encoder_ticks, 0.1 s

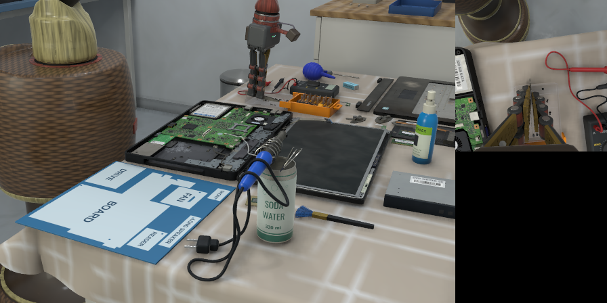R joints 3 17 32 99 4 38 -155, 530 -14 32, -8 5 -100, 53 85 0, 3. Torso joints 92. Base. Camera 416 -1443 457, 2 92 -39, 100 -2 1
2084,2238,2409,3169,2098,2479,286,3,92,0,0,2048

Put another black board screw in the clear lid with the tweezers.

2084,2238,2410,3169,2098,2478,287,13,92,0,0,2048
